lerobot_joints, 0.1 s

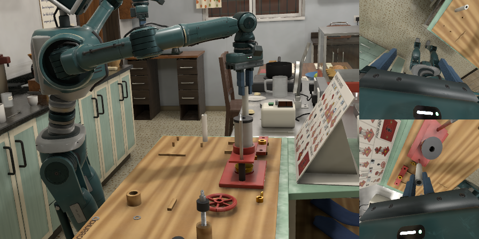R joints 104 38 -100 50 -80 96 -103, 596 -362 1147, 0 0 -100, -91 -41 0, 18. L joints 143 43 -103 113 -45 98 -111, 316 157 1295, 0 0 -100, 0 -100 0, 110. Torso joints 483. Base. Camera 243 -1668 1442, 11 96 -27, 99 -13 -6
{"right_j1.pos": 104.5, "right_j2.pos": 37.6, "right_j3.pos": -100.3, "right_j4.pos": 49.8, "right_j5.pos": -80.5, "right_j6.pos": 96.2, "right_j7.pos": -102.7, "right_grip.pos": 17, "left_j1.pos": 143.1, "left_j2.pos": 43.4, "left_j3.pos": -102.5, "left_j4.pos": 113.5, "left_j5.pos": -45.4, "left_j6.pos": 98.0, "left_j7.pos": -110.9, "left_grip.pos": 100, "t1.pos": 483.1, "forward.pos": 0.0, "left.pos": 0.0, "turn_left.pos": 0.0}

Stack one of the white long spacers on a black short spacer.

{"right_j1.pos": 103.0, "right_j2.pos": 38.5, "right_j3.pos": -103.6, "right_j4.pos": 51.8, "right_j5.pos": -78.7, "right_j6.pos": 92.0, "right_j7.pos": -102.1, "right_grip.pos": 9, "left_j1.pos": 143.1, "left_j2.pos": 43.3, "left_j3.pos": -102.5, "left_j4.pos": 113.3, "left_j5.pos": -45.3, "left_j6.pos": 98.1, "left_j7.pos": -110.9, "left_grip.pos": 100, "t1.pos": 482.3, "forward.pos": 0.0, "left.pos": 0.0, "turn_left.pos": 0.0}
